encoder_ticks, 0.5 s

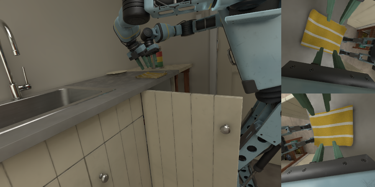R joints 105 18 -90 70 106 -88 -36, 523 -57 981, -25 19 -95, 97 -1 -26, 28. L joints 112 20 -102 72 122 -75 -43, 525 51 982, -25 -34 -91, -96 1 26, 31. Torso joints 468. Base. Camera 63 824 1064, 54 -80 -26, -84 -53 -12
3248,2248,1021,2848,3258,1046,1642,28,3318,2274,885,2862,3431,1191,1563,31,468,0,0,2048

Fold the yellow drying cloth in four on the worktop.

3247,2245,1021,2838,3258,1045,1636,29,3315,2269,885,2851,3432,1188,1557,31,468,-69,5,2056
